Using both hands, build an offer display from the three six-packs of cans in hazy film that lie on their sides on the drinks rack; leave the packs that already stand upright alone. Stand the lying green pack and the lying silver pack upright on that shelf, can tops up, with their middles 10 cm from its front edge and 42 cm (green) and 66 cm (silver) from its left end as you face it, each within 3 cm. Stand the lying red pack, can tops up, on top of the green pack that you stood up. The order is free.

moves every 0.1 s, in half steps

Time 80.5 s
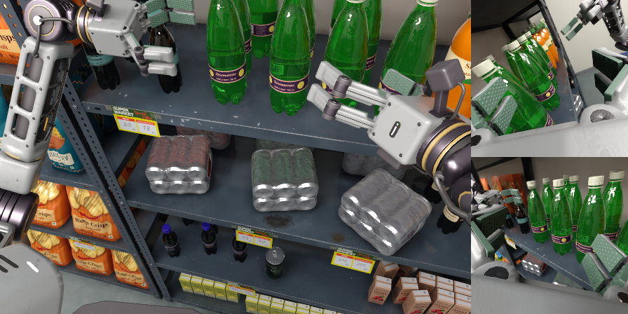C548 R537582357456509589584540537112e595656255 L477583396598507480480517404112e375657363

R496496498 L496498498
R492506498498496501500 L503496489500496500500
R488518500497490502500 L510496474501490502500
R482534501495484503500 L519502457504482502500
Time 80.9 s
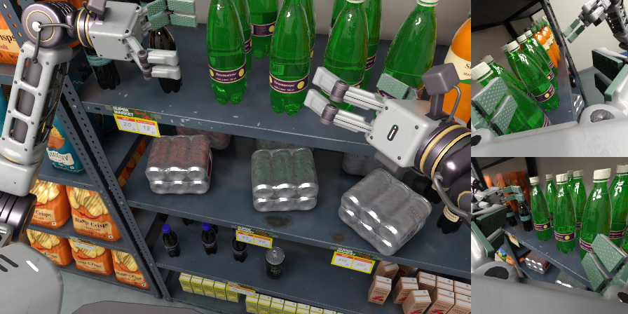C548 R536585357451510587581542541112e595657255 L479583392599508486485517403112e374658363

R473548501495478503500 L528510443504474502500
R467562503495472503500 L526524437506470499500
R464570505495470503500 L518544435508470493500
R462574506497470502500 L503564445509472488500e462568462
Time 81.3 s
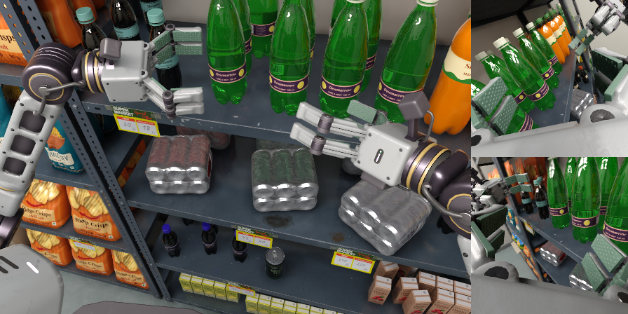C548 R529600359434512574570545555112e591666254 L484591379599506509508522403112e366663359

R459572505498472501500 L489576460510478485500e457580448
R459572505500474500500 L478580473509484483500e430564441
R459572505503476498500 L469580485508486482500e405538437
R460570507506478499495 L462580494506488483491e396518435
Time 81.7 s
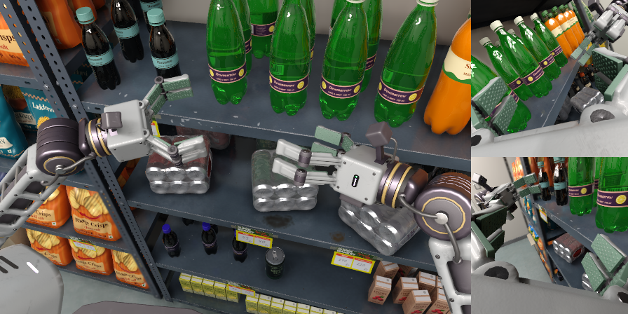C548 R520617360421511560558544569112e586676253 L479610374597492523524526407112e350677346

R458568508508482498500 L457576501506490483500e409516428
R457568508509484495490 L454574508505492484482
R452572513510486494500 L448576513505490484500
R446574519512488493496 L442578519504488482491
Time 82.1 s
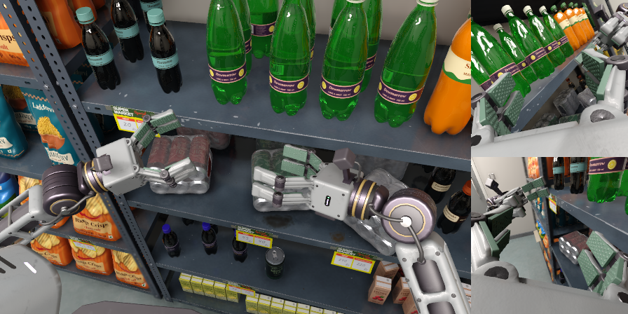C548 R510633364414508551550537579099e582682253 L469627376593478530535526410092e332682329

R442572524515490494500 L437576527504488482500
R441570526517494493495 L433576531502486483488
R440564532516498491500 L431570537500482484500
R441562538514500492496 L432566538498480485490e472502447
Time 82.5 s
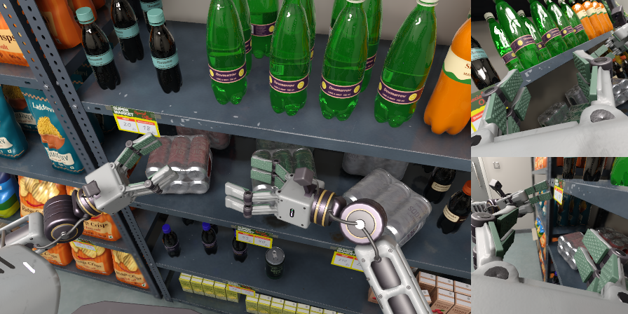C548 R496649371412507548548524585089e579687257 L454644384585467540549522415072e318678314

R443560546515504494500 L432564543495478487500e488518447
R444554552513508495495 L435562548493476488490e498530448
R447550557512510493500 L438558553492472491500e515548445
R451548564511512496496 L442554556489468493489e534566442
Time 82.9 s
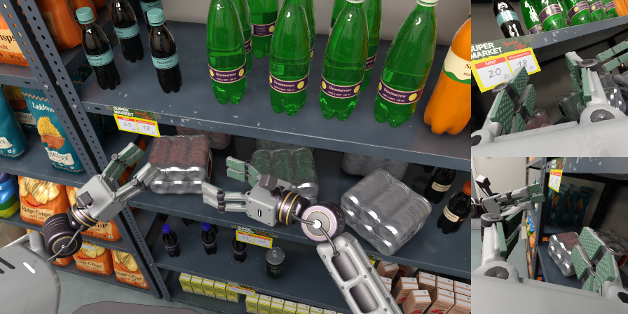C548 R484661383415505553553513584079e575692266 L439658395573463557565513425053e317683302

R458542563510512497500 L453548552488470495500e548572443
R466536561510512497500 L465540547487472498500e562576447
R473528554510512497500 L475530542488474500500e573576450
R483520539506510499500 L486524528491482500500e576568455
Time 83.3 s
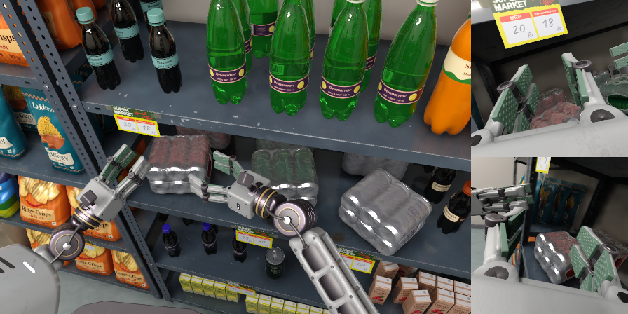C548 R476670396419502559559506580076e567698276 L432667405560468574579506439046e328698291

R491510528 L492512518493488499500e565552465
R493508525502506499500 L493510513495490498500e540530485
R493508525503506498500 L493512513496490500500e514510501
R491510526504506500500 L494512515494490501500e494494517
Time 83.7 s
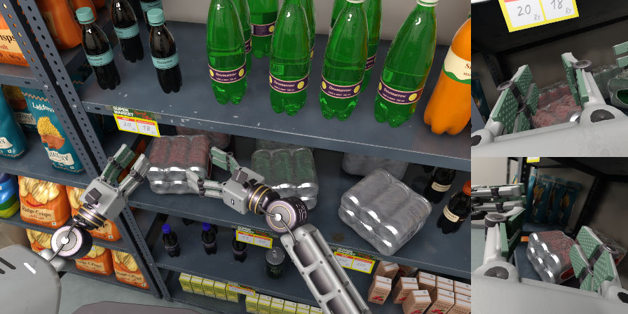C548 R474672402422501562562504578076e563701279 L431670408554471579583504445046e336705286

R491510526504506500500 L495512516494490501500e478482531
R486520545506510499500 L497524527490482503500e471472551
R482532570511514499500 L498536540485474506500e484476562
R482534577511514499500 L500542544482474508500e505490557
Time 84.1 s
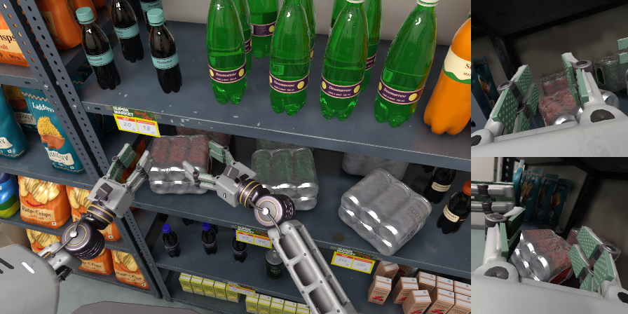C548 R470678415427498568568499573076e555704285 L430677416541480589591502458046e333700296

R485532571511512499500 L504540539482476508500e519502549
R492522555511512499500 L509530527485482506500e523504540
R497516539506510499500 L510522517490488506500
R500508521 L505510509495492503500
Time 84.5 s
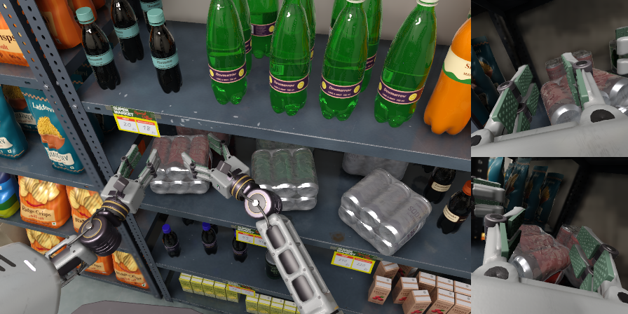C548 R468684426432494573573494568076e546707292 L432684422530491595595503470046e337701304

R501500506
L502496499
hold
hold
hold
